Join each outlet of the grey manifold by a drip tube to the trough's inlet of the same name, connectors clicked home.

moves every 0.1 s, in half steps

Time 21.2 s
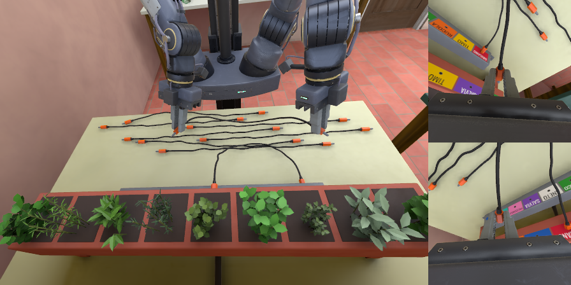C552 R467603344479591464586500449014e445505420 L558596331517596476583500556014e560507415

R554542444500470500500 L504510450500536500500
R538560446500470500500e517536434 L503520448500536500500
R520574454499470497500 L500530451500534500500
R504582461499468497500 L499536452500536500500
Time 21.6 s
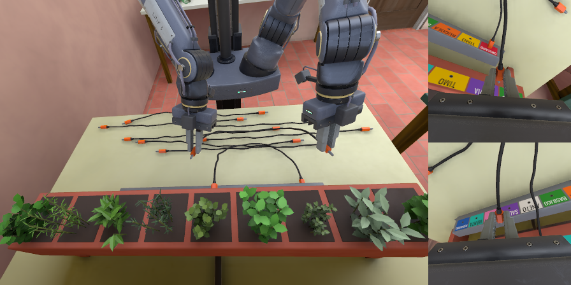C552 R476616332487591461595500470014e449513406 L559601319510596473595500532014e563512406

R498582467498468499500 L498536456500536500500
R498576471500470500500 L499530459497534501500
R498560478500474500500 L500520468497532501500
R498544484498476499500 L499512476500528500500
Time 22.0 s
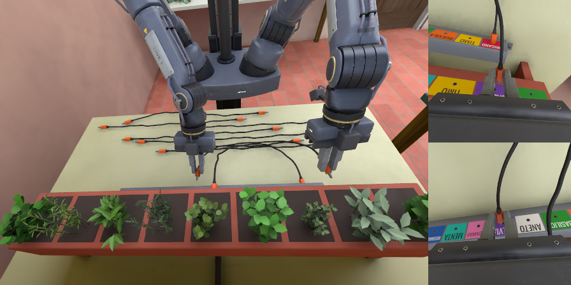C552 R476631326496591459599500490014e449522395 L558607311503596471600500510014e567519398

R498522495498486499500 L499504487500516500500
R499506502500496500500 L501498498500506500500
hold
R499498502
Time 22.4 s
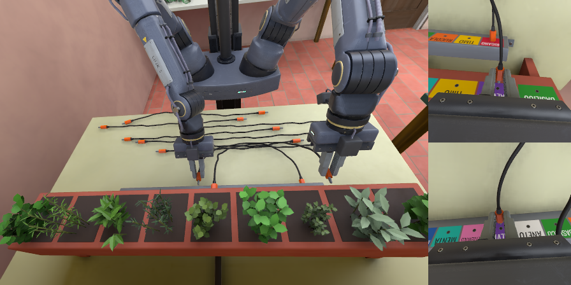C552 R476636324500591458600500499014e448523393 L558608308500596471600500499014e568521397

L499500502
hold
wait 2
L497500503
hold
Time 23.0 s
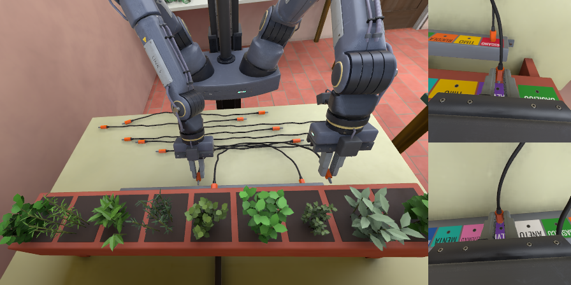C552 R476636324499591458600500498014e448524393 L558609308500596471600500499014e568521396

L499498502
hold
R500498496 L500498496500502500500
R499498487500498500500 L499498485500504500500
